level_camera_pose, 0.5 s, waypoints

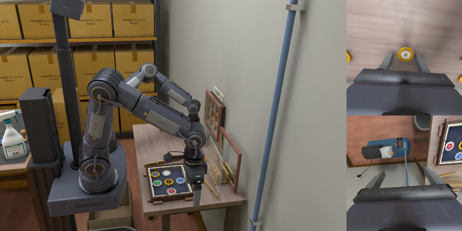R 75 674 801, 0 100 0, -18 0 98, 110. L 123 861 1458, 0 100 0, -19 0 98, 60. Base. Camera 876, 1 43 90, 100 -1 0
R519668450500600500482500598110 L531715614500600500481500598060 B500500500

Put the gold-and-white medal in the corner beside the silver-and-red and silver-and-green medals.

L531716615500600500481500598020
